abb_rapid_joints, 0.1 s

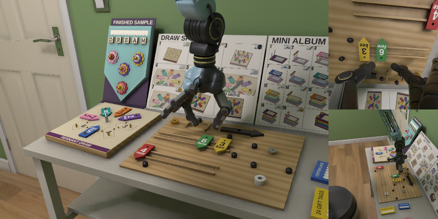R joints 33 75 4 80 -6 25 -109, 691 -362 72, 1 2 -100, 12 99 2, 41, tips 0 -33 176, 30 125 157, 0 31 178, -30 121 161. Torso joints 817. Camera -135 -589 495, 84 36 -40, 36 -93 -8
MoveAbsJ [33.4,74.6,4.4,80.4,-6.4,25.1,-109.4], vmax, fine, tool0;
g_MoveTo 40.9;
Set_thumb [0.0,-33.3,175.9];
Set_index [30.3,124.7,156.7];
Set_middle [0.0,30.9,178.3];
Set_ring [-30.3,120.7,160.6];
Set_torso [817.2];

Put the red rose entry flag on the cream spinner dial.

MoveAbsJ [33.8,76.4,4.2,78.6,-6.2,25.6,-110.2], vmax, fine, tool0;
g_MoveTo 41.3;
Set_thumb [0.0,-33.1,175.9];
Set_index [30.3,124.6,156.9];
Set_middle [0.0,31.0,178.2];
Set_ring [-30.3,125.8,155.6];
